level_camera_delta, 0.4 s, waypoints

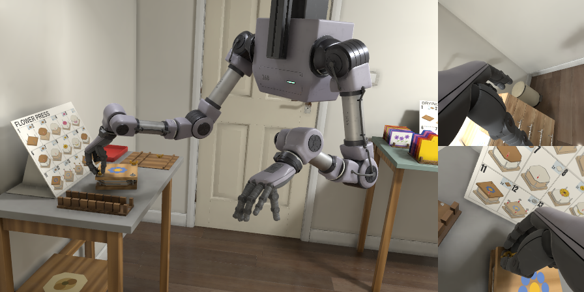R -415 530 1422, 20 98 -7, -93 21 31, 15, tips 15 32 125, 22 61 126, 5 62 126, -11 40 66, -27 37 60. L 123 426 897, -9 96 -28, 84 22 49, 96, tips 15 12 123, 26 -105 124, 5 -106 125, -16 -106 122, -40 -102 103. Base. Camera 606, 2 28 96, 100 -6 0

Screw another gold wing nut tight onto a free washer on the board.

R498500505502607500498t500501499i500499500m500498500r500500500l500500500 L500500500 B500500500
